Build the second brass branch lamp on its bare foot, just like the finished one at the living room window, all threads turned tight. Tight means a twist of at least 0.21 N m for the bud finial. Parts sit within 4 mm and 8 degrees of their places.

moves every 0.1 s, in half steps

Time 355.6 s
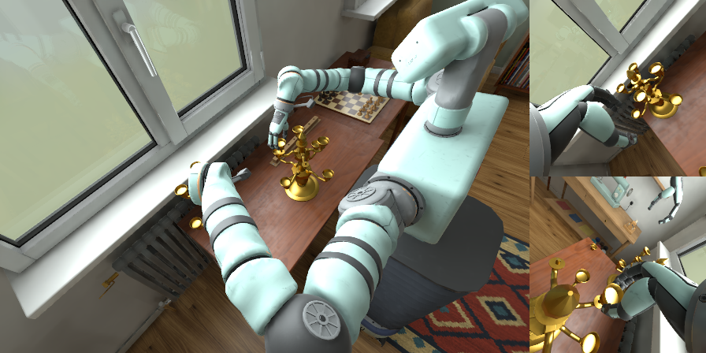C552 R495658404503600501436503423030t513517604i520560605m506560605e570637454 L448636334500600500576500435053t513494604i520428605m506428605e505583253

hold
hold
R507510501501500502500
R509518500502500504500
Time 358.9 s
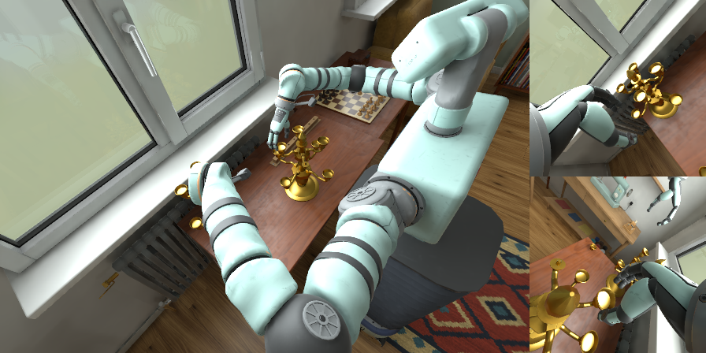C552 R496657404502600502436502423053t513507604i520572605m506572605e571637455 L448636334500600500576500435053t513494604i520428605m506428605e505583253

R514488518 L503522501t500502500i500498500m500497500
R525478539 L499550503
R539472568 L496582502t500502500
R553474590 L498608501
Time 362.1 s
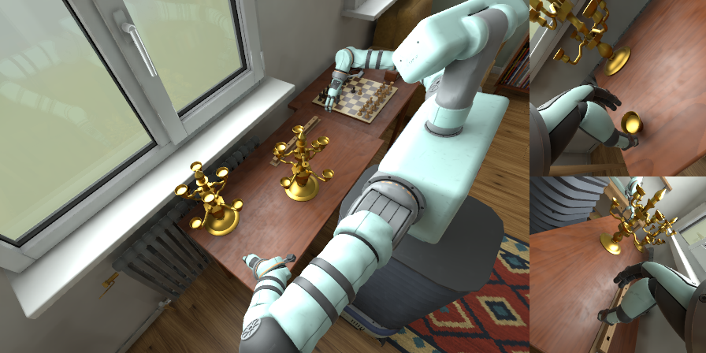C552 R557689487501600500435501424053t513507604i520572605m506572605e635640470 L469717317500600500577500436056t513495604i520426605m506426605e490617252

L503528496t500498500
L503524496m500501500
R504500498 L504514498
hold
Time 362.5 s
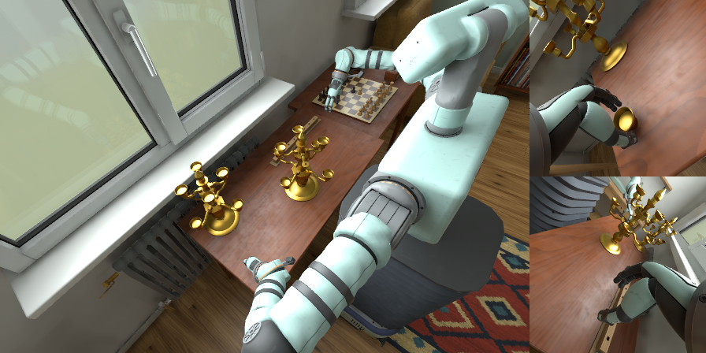C552 R557689487501600500435501424053t513507604i520572605m506572605e635640470 L468723317501600500577500437052t513493604i520428605m506428605e490622252

hold
Lt500497500i500503500m500503500
Lt500495500i500506500m500505500
Lt500495500m500505500
Lt500495500i500505500m500505500
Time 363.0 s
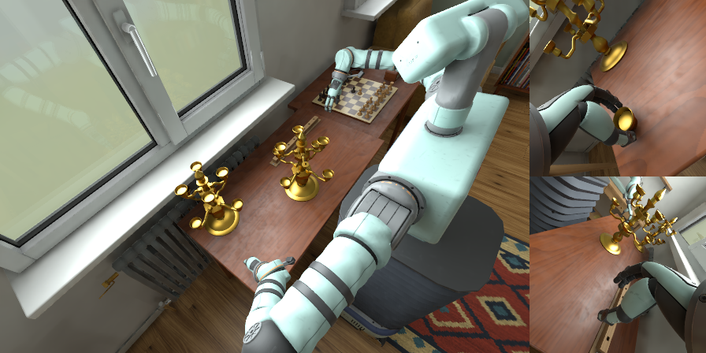C552 R557689487501600500435501424053t513507604i520572605m506572605e635640470 L468723317501600500577500437044t513489604i520433605m506432605e490622252

Lt500496500i500505500m500505500
Lt500496500i500505500m500505500
Lt500496500i500504500m500505500
Lt500496500i500505500m500505500
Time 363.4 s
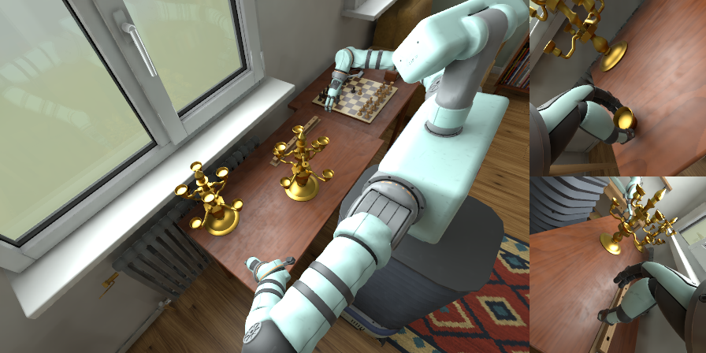C552 R557689487501600500435501424053t513507604i520572605m506572605e635640470 L468723317501600500577500437035t513485604i520438605m506438605e490622252

Lt500501500m500501500
Lt500498500i500501500m500501499
Lt500493499i500501500m500503499
Lt501487498i500503499m500505498
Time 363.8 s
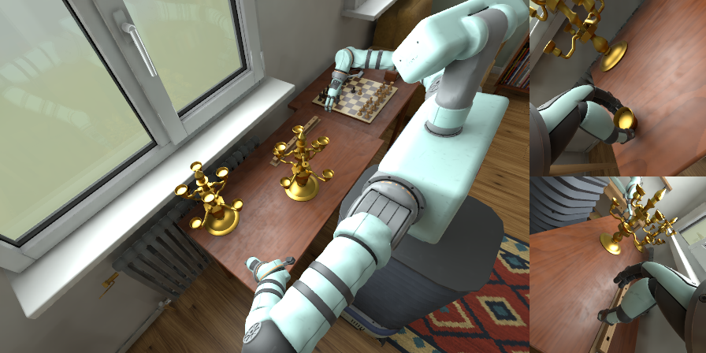C552 R557689487501600500435501424053t513507604i520572605m506572605e635640470 L468723317501600500577500437033t513485605i520439605m505439605e490622252

hold
Lt501489498i499506499m500506499
L504496498
L504482498
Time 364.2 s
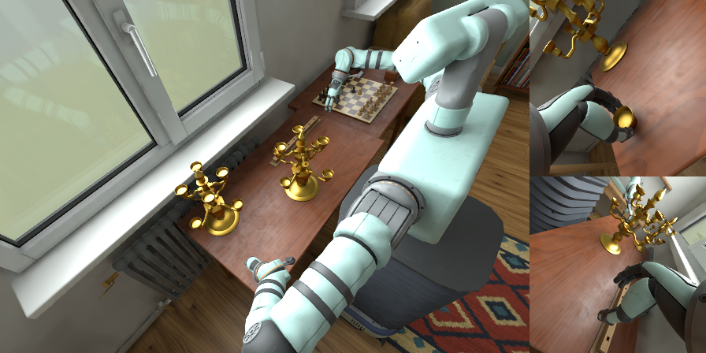C552 R557689487501600500435501424053t513507604i520572605m506572605e635640470 L468722317501600500577499437031t513483604i520439605m506440605e490622252

L504468498
L505464497
L505470497
L504482498
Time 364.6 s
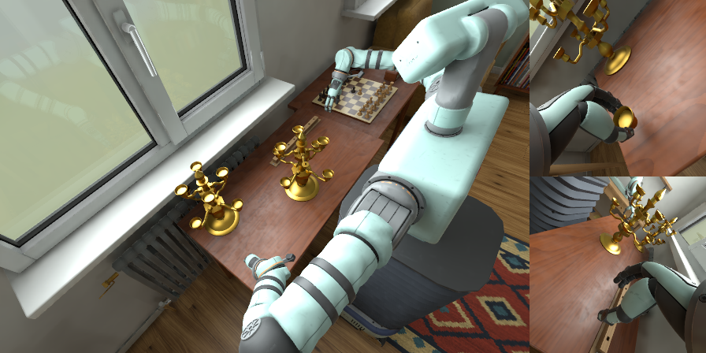C552 R557689487501600500435501424053t513507604i520572605m506572605e635640470 L468716317500600500577500437031t513483604i520439605m506440605e491615252

hold
hold
hold
L507492519500508500500
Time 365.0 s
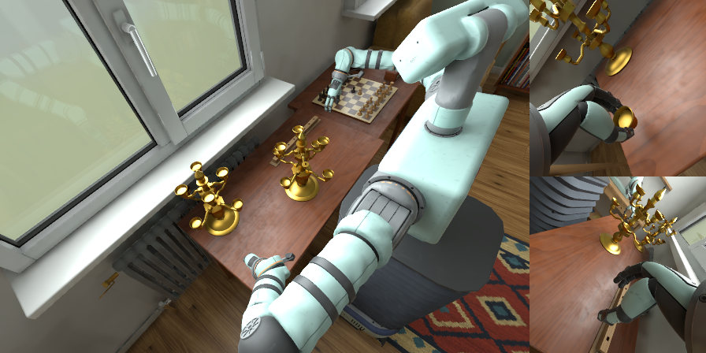C552 R556689487501600500435501424053t513507604i520572605m506572605e635640470 L468715317501600500577499436031t513483604i520439605m506440605e491615252

L511486544500520500500
L517476572501534502500
L521464593501544502500e466518534
L525452602501550502500
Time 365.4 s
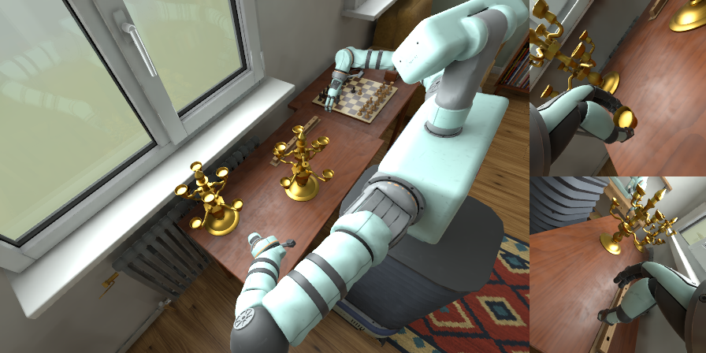C552 R557689487501600500435501424053t513507604i520572605m506572605e635640470 L471709334500600500556500417030t513483604i520439605m506440605e487617256

L531442603501554502500
L535432599501556502500
L538426595503556501500
L540422587503556501500
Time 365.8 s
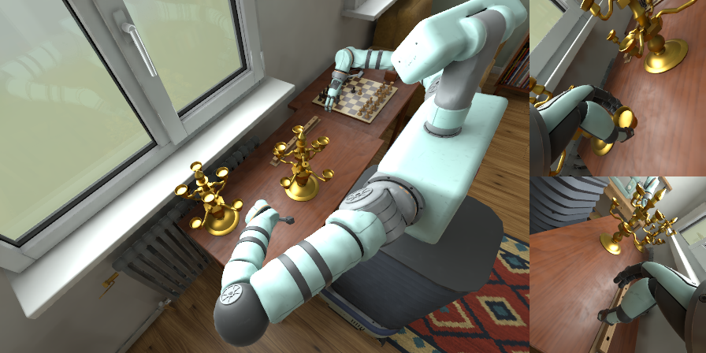C552 R557689487501600500435501424053t513507604i520572605m506572605e635640470 L478694356498600501518501402030t513483604i520439605m506440605e480616265

L545416583503558501500
L550412575503558501500
L555408571504556500500
L561408565504558498500
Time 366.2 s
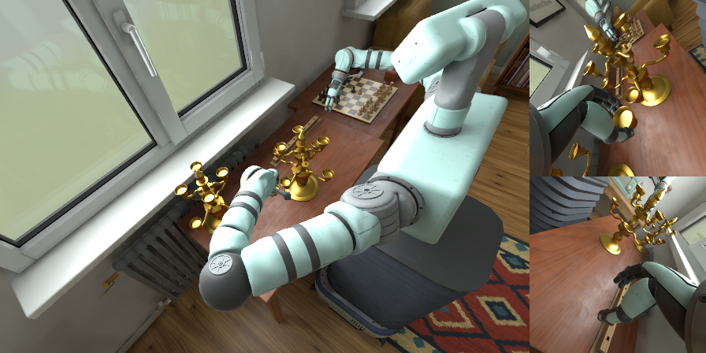C552 R557689487501600500435501424053t513507604i520572605m506572605e635640470 L488675372498600504475503403030t513483604i520439605m506440605e474610276

L565410561502560499500
L574418556502562499500
L583428552502564499500e474496590
L583454543504558498500
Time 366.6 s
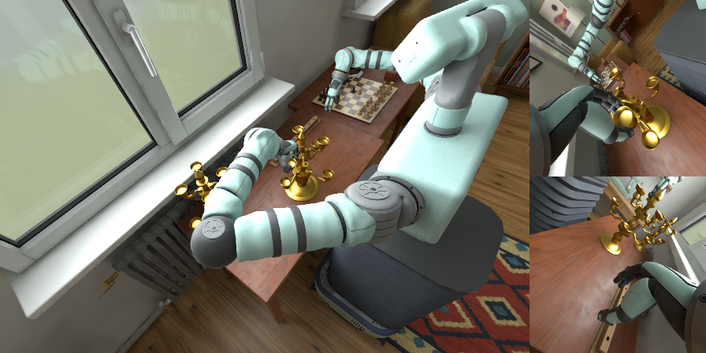C552 R556689487501600500435501424053t513507604i520572605m506572605e635640470 L504658384500600506434505425030t513483604i520439605m506440605e469606293

L577480532501548497500
L558498522501534497500
L538506512502522499500
R504500498 L521506505
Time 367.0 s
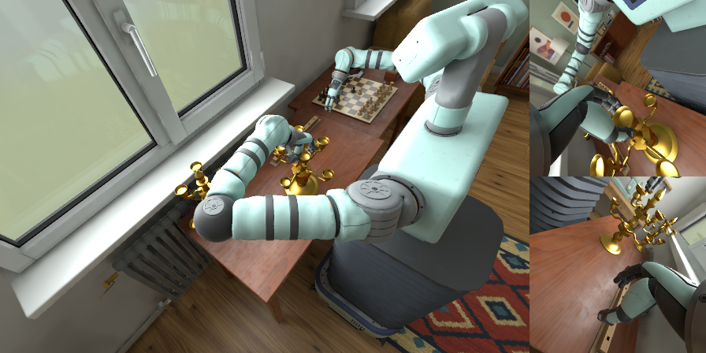C552 R557689487501600500435501424053t513507604i520572605m506572605e635640470 L514658388503600506418506443030t513483604i520439605m506440605e467609306

L510502502500502500500
hold
hold
hold
L506506504494502501500
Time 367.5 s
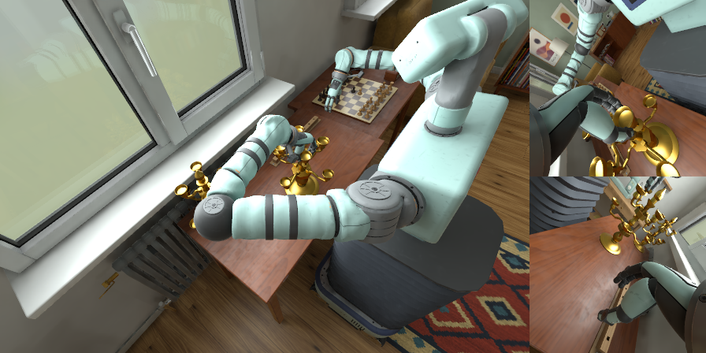C552 R557689487501600500435501424053t513507604i520572605m506572605e635640470 L515658388503600506418506443030t513483604i520439605m506440605e467609306

L507512505488504504500
L506516504
L505516502
L504514500
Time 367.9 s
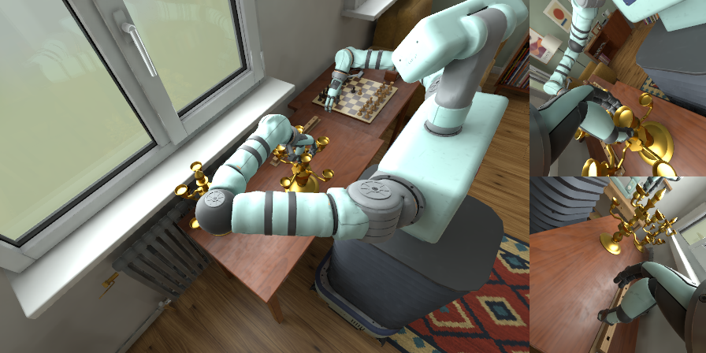C552 R557689487501600500435501424053t513507604i520572605m506572605e635640470 L515662388502600501417502444030t513483604i520440605m506440605e466610310

L504512500
L504508500
hold
hold
hold
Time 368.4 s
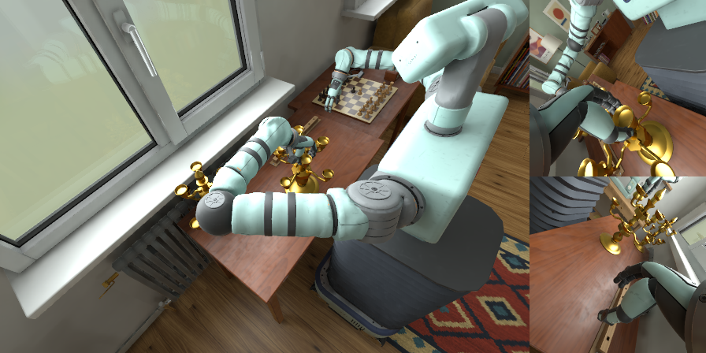C552 R557689487501600500435501424053t513507604i520572605m506572605e635640470 L515663388502600501417502444029t513482604i520440605m506442605e466611310

hold
Lt500495499i500503499m500502499
Lt500501500i500501500m500501500
Li500499500m500499500
Lt500501500i500498500m500498500
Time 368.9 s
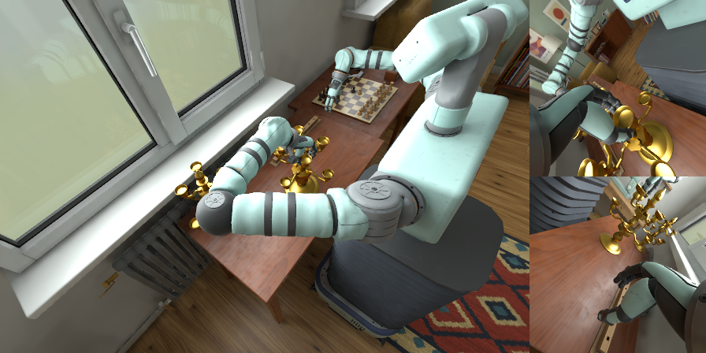C552 R557689487501600500435501424053t513507604i520572605m506572605e635640470 L515663388502600501417502444032t513484604i520439605m506441605e466611310

Lt500501500i500497500m500497500
Lt500502500i500497500m500497500
Lt500508500i500492500m500490500
Lt500509500i500491500m500489500
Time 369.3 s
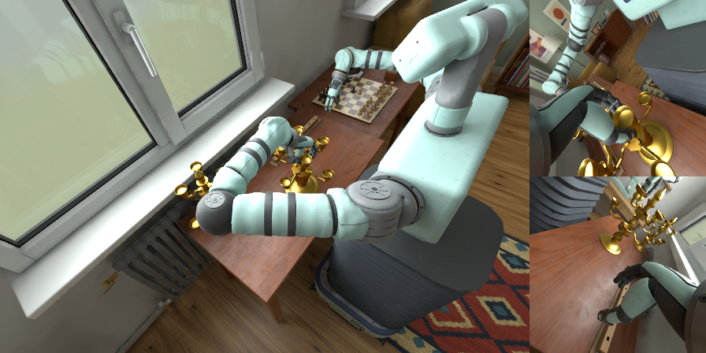C552 R557689487501600500435501424053t513507604i520572605m506572605e635640470 L515663388502600501417502444039t513487604i520435605m506436605e466611310

Lt500506500
Lt500503500i500497500
Lm500499500
hold
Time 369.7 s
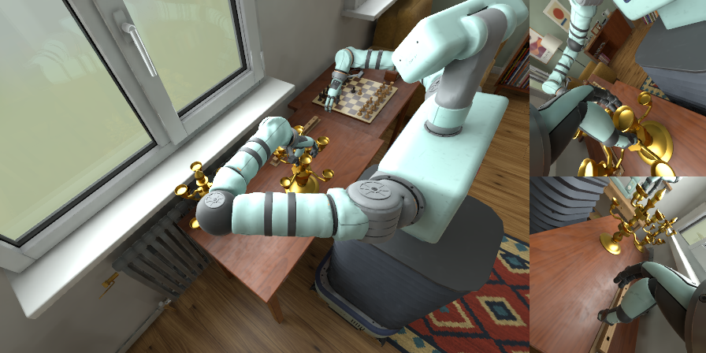C552 R557689487501600500435501424053t513507604i520572605m506572605e635640470 L515663388502600501417502444053t513493604i520428605m506428605e466611310

L504492500
L504478500
L504472500
L504474500
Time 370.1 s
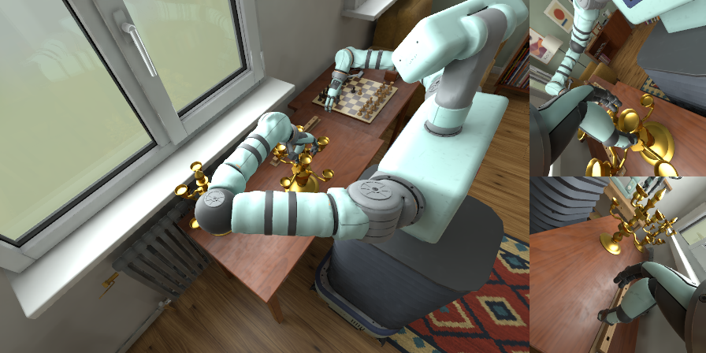C552 R557689487501600500435501424053t513507604i520572605m506572605e635640470 L515659388502600501417502444053t513494604i520428605m506428605e466609310

L503482501
L503492501
hold
hold
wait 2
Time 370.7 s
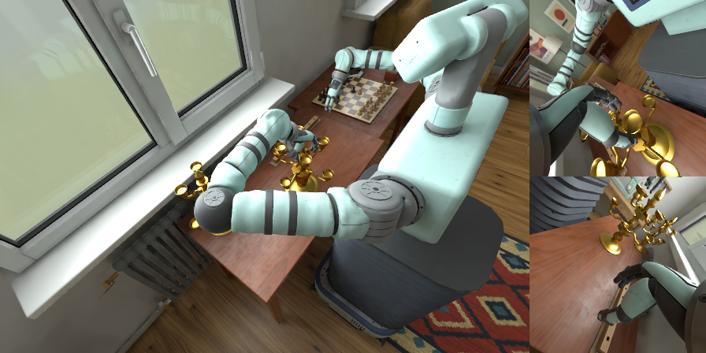C552 R556689487501600500435501424053t513507604i520572605m506572605e635640470 L515657388502600501417502444053t513494604i520428605m506428605e467608310

L494478492500484500500t500505500i500495500m500495500
L479456486500466500500t500511500i500489500m500489500
L458442492498446501500t500515499i500485499m500484500
L437438505498430501500t500512499i500488499e516450456
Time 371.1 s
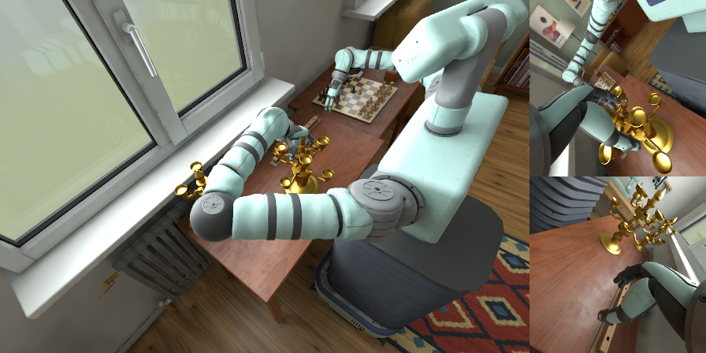C552 R557689487501600500435501424053t513507604i520572605m506572605e635640470 L509649387501600501433502426074t513504604i520417606m506417606e468601302

Re475514499 L421446525498422501500
L411460541498420501500
L412470543499428503500m500499500
L423474538499440503500
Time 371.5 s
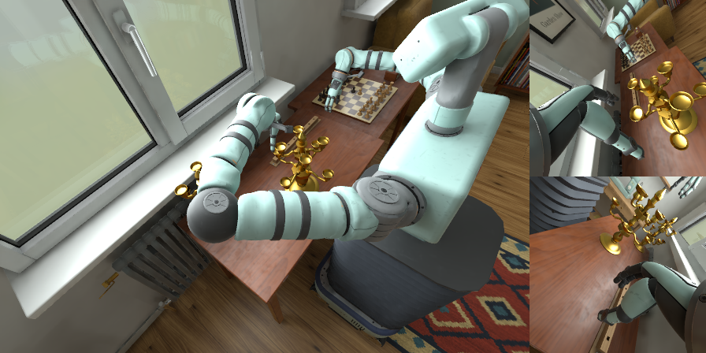C552 R557689487501600500435501424053t513507604i520572605m506572605e635641469 L490639394501600500484500401081t513510603i520412605m506411605e471592298

L445480524501458502500
L466486513501474502500
L486492507499486503500
hold
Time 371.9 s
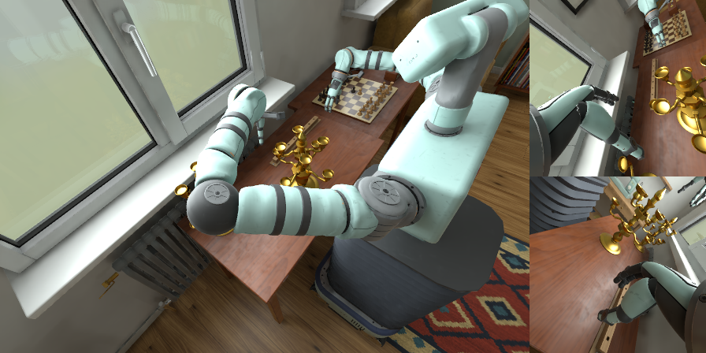C552 R556689487501600500435501424053t513507604i520572605m506572605e635641469 L480636398501600500507500400081t513510603i520412605m506411606e472589300

hold
hold
hold
L504500500
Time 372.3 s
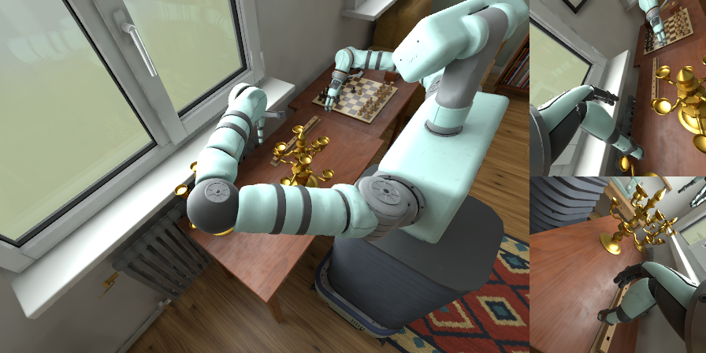C552 R557689487501600500435501424053t513507604i520572605m506572605e635641469 L480636398500600500507500400081t513510603i520412605m506411606e472589301

hold
hold
hold
hold
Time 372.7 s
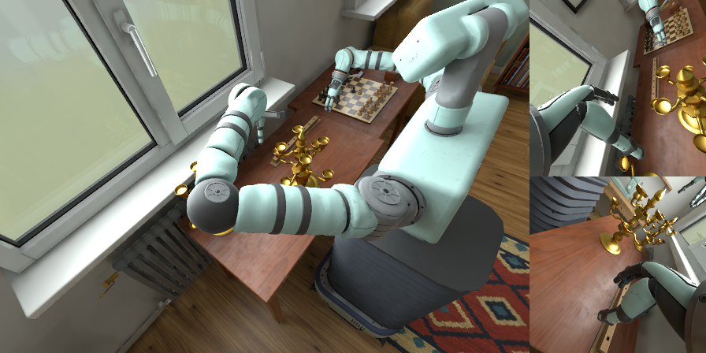C552 R557689487501600500435501424053t513507604i520572605m506572605e635641469 L480636398500600500507500400081t513510603i520412605m506411606e472589301

done
